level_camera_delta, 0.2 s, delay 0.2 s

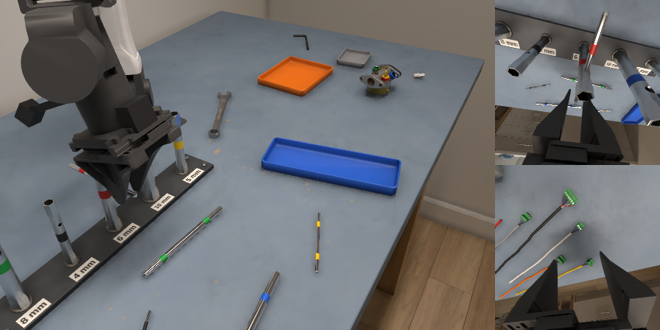R -294 311 -26, -1 100 2, 61 -1 79, 75. L -155 334 400, 27 95 -16, 54 -1 84, 24. Camera 428, -2 60 80, 100 3 0

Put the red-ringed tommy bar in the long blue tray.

L500500500499500500476
